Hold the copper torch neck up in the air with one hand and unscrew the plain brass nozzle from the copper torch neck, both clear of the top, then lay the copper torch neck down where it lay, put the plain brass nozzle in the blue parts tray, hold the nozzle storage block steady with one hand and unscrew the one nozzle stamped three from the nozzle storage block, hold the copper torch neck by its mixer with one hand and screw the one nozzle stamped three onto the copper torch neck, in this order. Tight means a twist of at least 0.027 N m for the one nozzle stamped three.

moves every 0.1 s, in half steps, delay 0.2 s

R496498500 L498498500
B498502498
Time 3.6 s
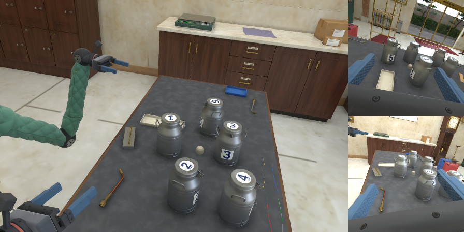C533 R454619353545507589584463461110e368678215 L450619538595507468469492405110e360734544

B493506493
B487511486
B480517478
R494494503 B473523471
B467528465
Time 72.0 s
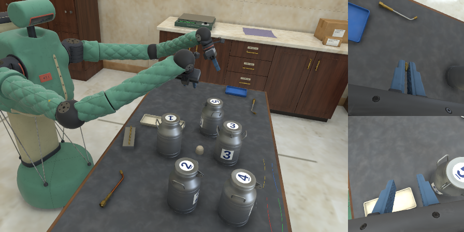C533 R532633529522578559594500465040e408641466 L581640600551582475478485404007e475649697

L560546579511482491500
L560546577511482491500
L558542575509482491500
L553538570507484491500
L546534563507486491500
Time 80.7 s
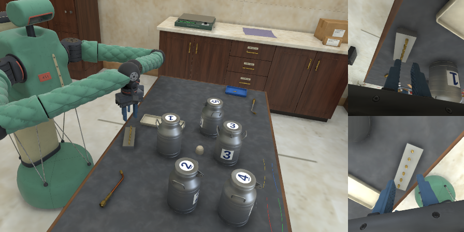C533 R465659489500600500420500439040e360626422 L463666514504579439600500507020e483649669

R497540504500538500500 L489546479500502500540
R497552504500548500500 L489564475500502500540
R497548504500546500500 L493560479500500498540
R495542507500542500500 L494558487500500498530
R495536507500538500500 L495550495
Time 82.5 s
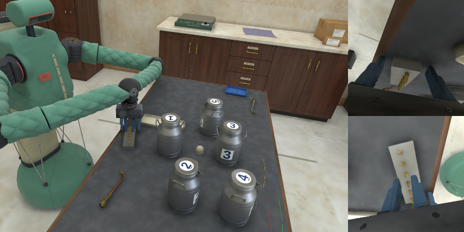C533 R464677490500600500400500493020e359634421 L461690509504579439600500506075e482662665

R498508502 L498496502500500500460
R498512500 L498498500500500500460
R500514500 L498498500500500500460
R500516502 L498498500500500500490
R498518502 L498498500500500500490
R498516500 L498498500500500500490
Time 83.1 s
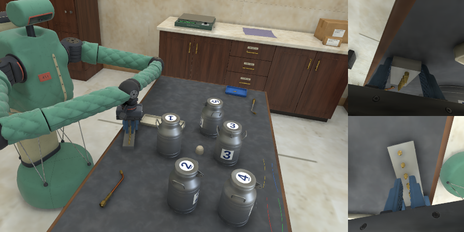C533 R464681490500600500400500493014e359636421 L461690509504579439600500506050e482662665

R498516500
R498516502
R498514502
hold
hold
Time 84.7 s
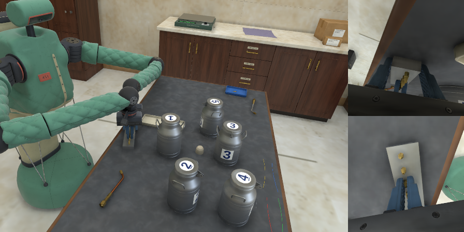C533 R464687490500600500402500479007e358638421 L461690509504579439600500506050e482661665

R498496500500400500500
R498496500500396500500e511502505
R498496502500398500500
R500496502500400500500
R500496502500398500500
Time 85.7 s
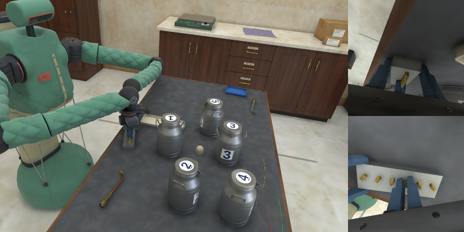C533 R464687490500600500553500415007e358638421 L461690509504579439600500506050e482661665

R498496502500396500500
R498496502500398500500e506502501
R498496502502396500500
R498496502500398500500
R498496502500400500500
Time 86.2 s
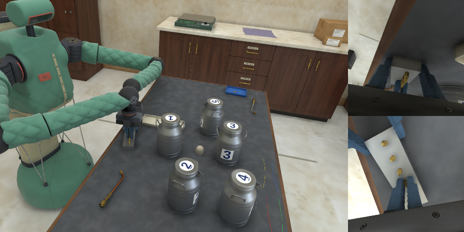C533 R464687490500600500600500496007e358638421 L461690509504579439600500506050e482661665

R498496502500398500500
R498496502500396500500
R498496500500398500500e506502503
R498496500500398500500
R498496500500398500500
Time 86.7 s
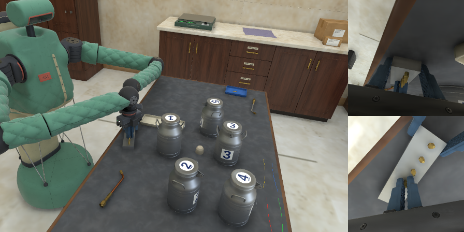C533 R464687490500600500552500585007e358639421 L461690509504579439600500506050e482661665

R498496502500398500500
R498496502500406500500
R498496502500440500500
hold
hold
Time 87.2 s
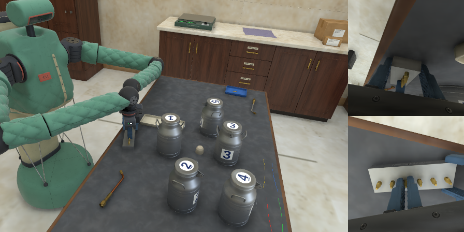C533 R464687490500600500470500596007e358639421 L461690509504579439600500506050e482661665

R498496500500500500500
hold
R498496500500500500510
R498496500500500500505
hold
hold
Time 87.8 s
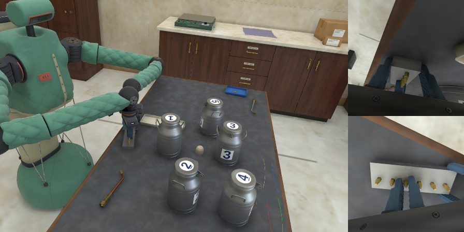C533 R464687490500600500461500592016e358639421 L461690509504579439600500506050e482661665

R500498502500508500500
R500498502500542500500e511496505
R498496502500580500500
R498494500500598500500
R498498500500600500500
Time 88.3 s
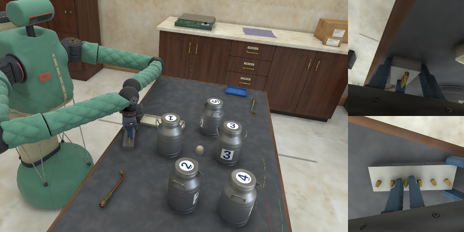C533 R464686490500600500491500600012e358638421 L461690509504579439600500506050e482662665

R498498500500602500500
R498498502500602500500
R498496502500600500500
R498496502500602500500e511498505
R498496502500602500500
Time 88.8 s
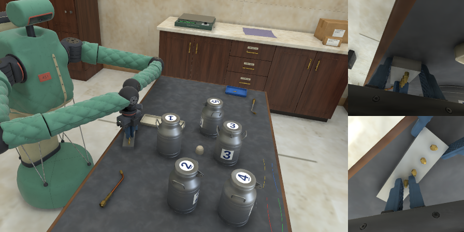C533 R464687490500600500576500565012e358639421 L461690509504579439600500506050e482662665

R500496500500600500500
R498500500500600500500
R498498500500600500500
R498496502500602500500
R500496502500600500500e508500503
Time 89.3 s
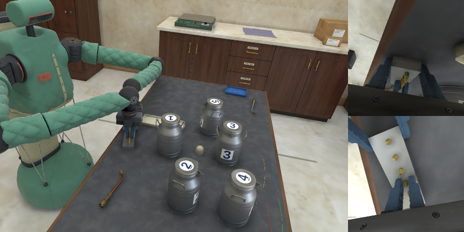C533 R464687490500600500599500485012e358638421 L461690509504579439600500506050e482662665

R498498502500600500500
R498496500500602498500
R498498500498600500500
R498496500500600500500
R498496502500602500500
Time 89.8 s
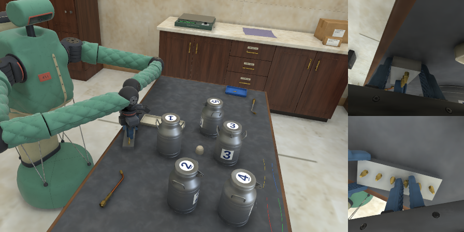C533 R464687490500600500537500407012e358638421 L461690509504579439600500506050e482662665

R498498502500602500500e511502505
R500498502500602500500
R500496500500592500500
R498496500500558500500
R498498502498520500500
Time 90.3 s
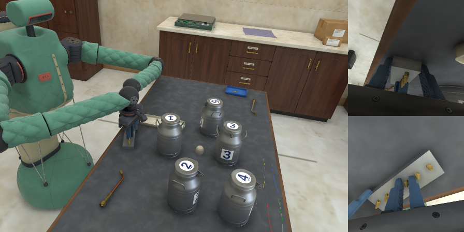C533 R464687490500600500454500411012e358638421 L461690509504579439600500506050e482662665

R498498502
hold
R498496500500500500488
hold
hold
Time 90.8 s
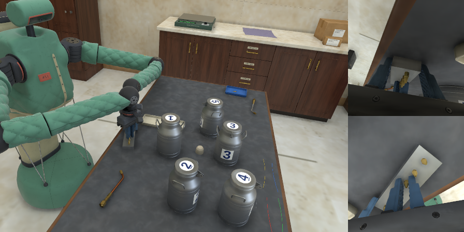C533 R464687490500600499439499421012e359638421 L461690509504579439600500506050e482662665

R498496502
R498496502500492500500
R498496502500456500500
R498496502500420500500
R498496502500404500500e506504501
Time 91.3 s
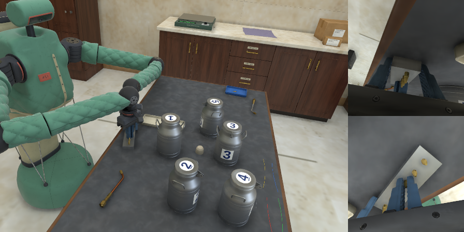C533 R464687490500600499451499413007e359638421 L461690509504579439600500506050e482662665

R498496502502400500500
R498496502500398500500
R498496500500400500500
R498496500500400500500e508502503
R498496500500400500500
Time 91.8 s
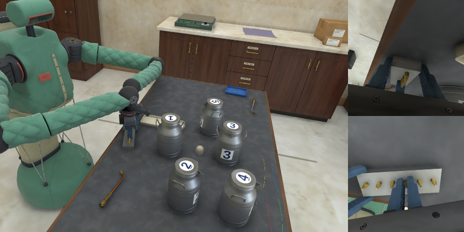C533 R464687490500600499533499406007e358638421 L461690509504579439600500506050e482662665

R498496502500398500500
R498496500500400500500
R498496500500400500500
R498496500500402500500e508502503
R498496502500400500500
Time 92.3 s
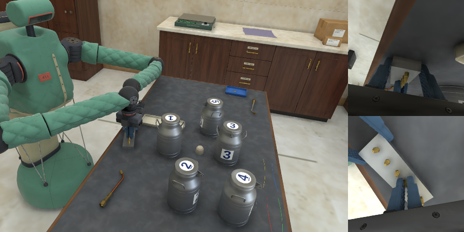C533 R464687490500600500596500471007e358639421 L461690509504579439600500506050e482661665

R498496502500398500500
R498496500500400500500
R498496500500398500500
R498496500500400500500e508500503
R498496502500402500500
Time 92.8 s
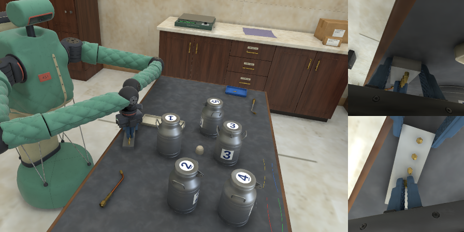C533 R464686490500600501572500569007e358639421 L461690509504579439600500506050e482662665

R498496502498400500500
R498496502500400500500
R498496502500398500500
R498496500500408500500
R498496502500442500500
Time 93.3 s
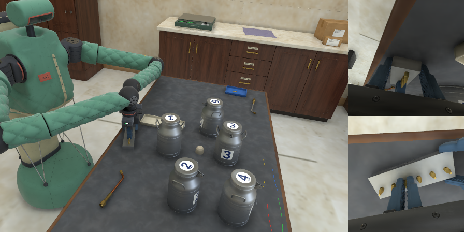C533 R464686490500600500496500600007e358639421 L461690509504579439600500506050e482662665

R498496502500480500500
hold
hold
R498496502500500500510
R498496502500500500505
hold
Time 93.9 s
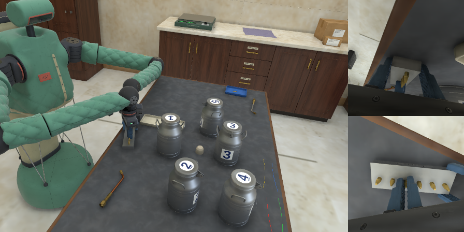C533 R464686490500600500461500592007e358639421 L461690509504579439600500506050e482662665

hold
hold
R500498500
R500498500500524500500
R498498500500564500500e506500503
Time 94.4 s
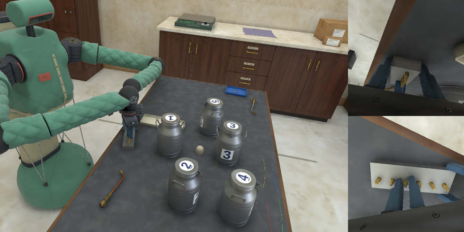C533 R464686490500600500461500592012e359639421 L461690509504579439600500506050e482662665

R498496500500590500500
R498496500500600500500
R498498502500600500500
R498498502500602500500
R498496502500602500500e504500501
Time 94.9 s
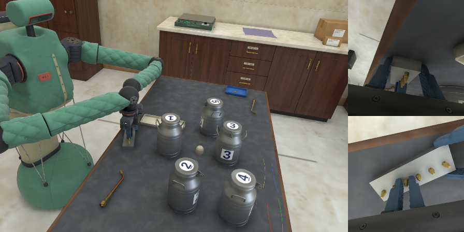C533 R464686490500600500537500593012e358639421 L461690509504579439600500506050e482661665

R498496500500602500500
R500496500500600500500
R500498500500598500500
R498498502498598500500
R498496502498600500500
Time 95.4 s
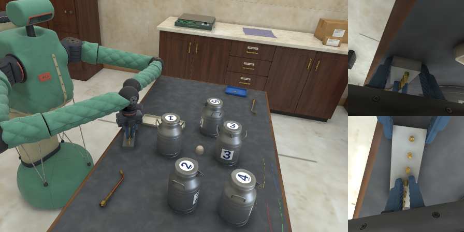C533 R464686490500600501597500522012e358639421 L461690509504579439600500506050e482662665

R498496502500602500500e504502501
R498496500500600498500
R498496500500598498500
R498498502500600500500
R498498502500600500500e508504503
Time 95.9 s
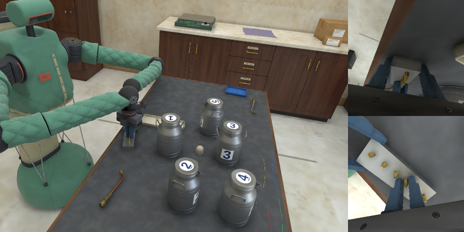C533 R464686490500600500575500433012e358638421 L461690509504579439600500506050e482662665

R500498502500600500500
R498496500500600500500
R498498500500600500500
R498496500500600500500e508502503
R498496502500600500500
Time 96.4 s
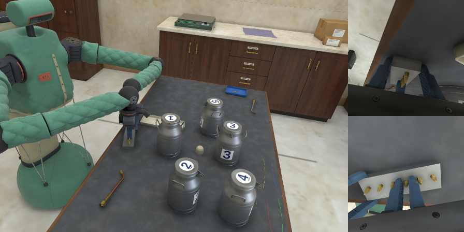C533 R464686490500600500499500400012e358638421 L461690509504579439600500506050e482662665

R498496502500578500500
R498498500500536500500
hold
hold
R498498502
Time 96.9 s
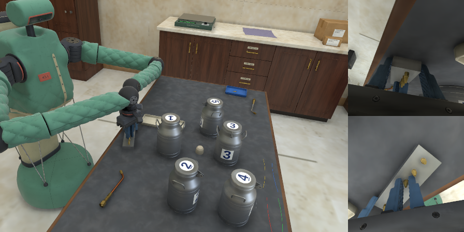C533 R464686490500600500439500421012e358638421 L461690509504579439600500506050e482661665

hold
hold
hold
R498498502
hold
hold
R500496502
R500496502500500500488
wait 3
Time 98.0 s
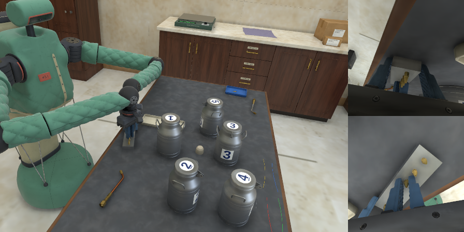C533 R464686490500600500439500421007e358638421 L461690509504579439600500506050e482661665

R498496502500492500500
R498496502500458500500
R498496502500420500500
R498496502500402500500e506504501
R498496502500402500500
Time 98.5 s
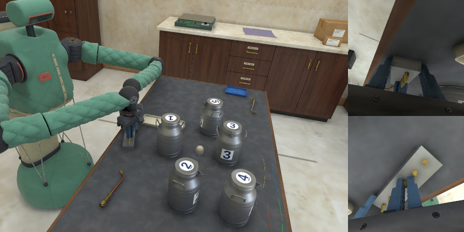C533 R464686490500600500459500409007e358639421 L461690509504579439600500506050e482661665

R498496502500402500500
R498496502500398500500
R498496502500400500500e506504501
R498496502500398500500
R498496502500400500500
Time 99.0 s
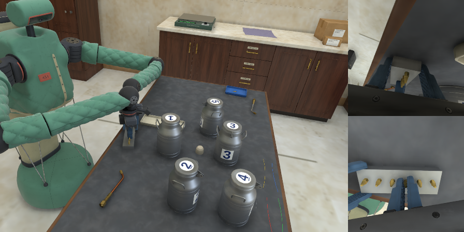C533 R464686490500600500549500413007e358638421 L461690509504579439600500506050e482661665

R498496502502402500500
R498496502502402500500e506504501
R498496502500398500500
R498496502500398500500
R498496502502402500500
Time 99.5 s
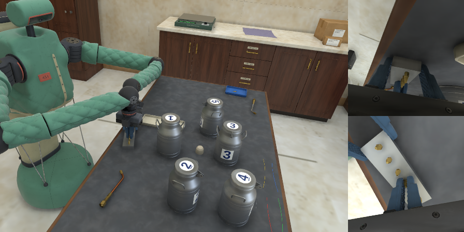C533 R464686490500600500600500490007e358638421 L461690509504579439600500506050e482661665

R498496502502400500500
R498496502500400500500e508502503
R498496502500398500500
R498496502500400500500
R498496502500400500500
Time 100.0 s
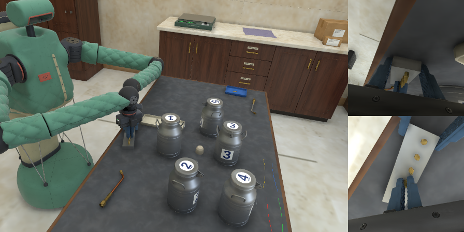C533 R464686490500600500572500569007e358638421 L461690509504579439600500506050e482661665

R498496502500400500500
R498496502500400500500
R498496502500406500500e508500503
R498496502500440500500
hold
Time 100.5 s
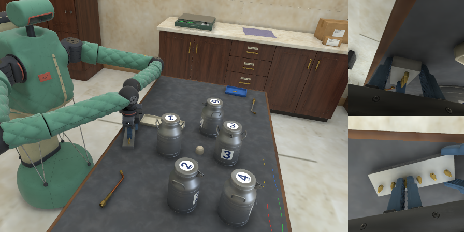C533 R464686490500600500478500598007e358639421 L461690509504579439600500506050e482661665

hold
hold
R498496502500500500510
R498496502500500500505
hold
hold
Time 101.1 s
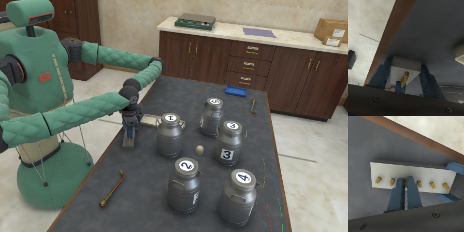C533 R464686490500600500461500592007e358638421 L461690509504579439600500506050e482661665

R498498502500522500500
R498498500500562500500
R498498500500590500500
R498496500500602500500
R498496502500602500500
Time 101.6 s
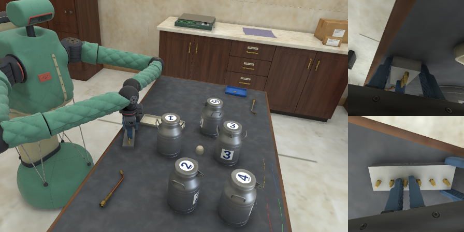C533 R464686490500600500491500600012e359639421 L461690509504579439600500506050e482662665

R500498502500602500500e506500501
R500498500500600500500
R500496500500600500500
R498498502500600500500
R498498502500602498500
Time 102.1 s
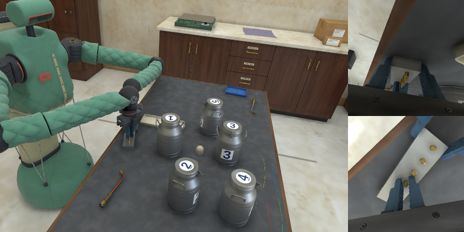C533 R464686490500600500570500572012e359638421 L461690509504579439600500506050e482661665

R498496500500600498500
R498496500500600500500e504502501
R498496502500602500500
R498496502500600500500
R498498500500600500500
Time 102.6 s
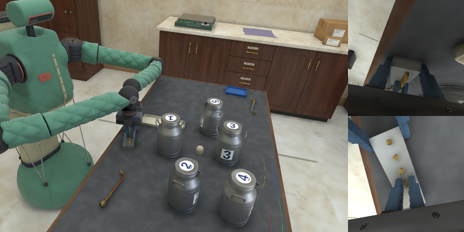C533 R464686490500600500599500485012e358638421 L461690509504579439600500506050e482662665

R498498500500600500500e506504501
R498498500500598500500
R498496502500600500500
R498496502500598500500
R498496500498602500500e511502505
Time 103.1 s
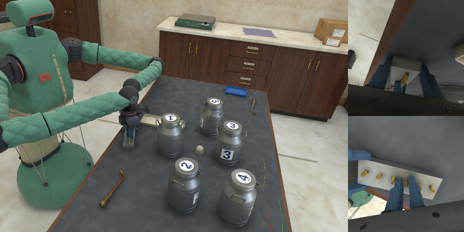C533 R464686490500600500537500407012e358638421 L461690509504579439600500506050e482662665

R498498500498600500500
R500498502500602498500
R498498502500576500500
R498496500500536500500
hold
